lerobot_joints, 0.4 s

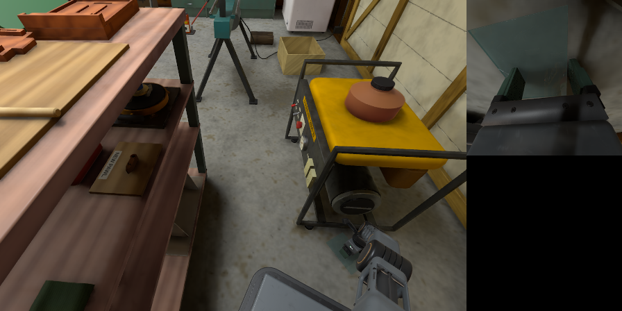R joints 14 111 30 1 41 -69, 564 -121 14, -2 2 -100, 82 -58 -3, 78. Torso joints 16. Base. Head 28 48. Camera 9 204 1042, 59 31 -74, 47 -88 0
{"j1.pos": 13.7, "j2.pos": 110.5, "j3.pos": 29.8, "j4.pos": 0.8, "j5.pos": 41.1, "j6.pos": -69.0, "grip.pos": 83, "t1.pos": 16.3, "forward.pos": 0.0, "left.pos": 0.0, "turn_left.pos": 0.0, "pan.pos": 28.1, "tilt.pos": 48.0}

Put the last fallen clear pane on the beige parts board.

{"j1.pos": 13.7, "j2.pos": 110.5, "j3.pos": 30.4, "j4.pos": 0.5, "j5.pos": 40.4, "j6.pos": -68.3, "grip.pos": 83, "t1.pos": 16.2, "forward.pos": 0.0, "left.pos": 0.0, "turn_left.pos": 0.0, "pan.pos": 28.0, "tilt.pos": 48.0}
